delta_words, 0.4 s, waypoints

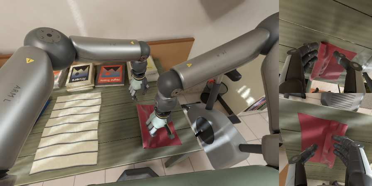R 89 544 225, 1 100 0, -92 1 -39, 42, tips 0 -31 145, 23 29 147, 0 29 147, -23 29 146. L -6 544 436, 0 100 1, 92 0 39, 42, tips 0 30 145, 23 -29 146, 0 -29 147, -23 -29 146. Base. Camera 663, -1 77 64, 100 1 0

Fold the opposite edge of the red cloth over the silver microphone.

R away 1 open 1t500499500i500500500m500501500r500500500 L right 0 open 1t500500500i500501500m500500499r500500500 B501496433
